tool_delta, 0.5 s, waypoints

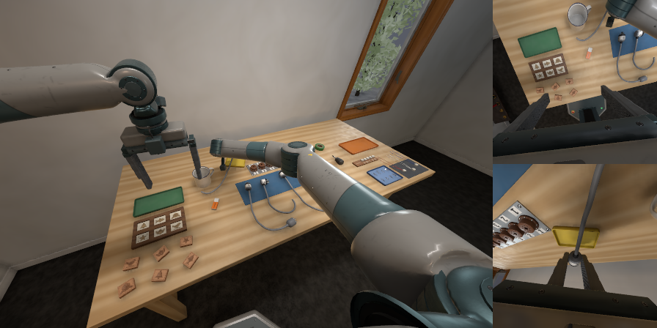R -73 589 761, 18 68 71, -97 0 24, 30. L -208 347 332, 0 100 0, 96 0 27, 128. Camera 1465, 0 66 75, 100 0 0

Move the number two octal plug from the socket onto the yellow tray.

R534498535500500501470 L500500500
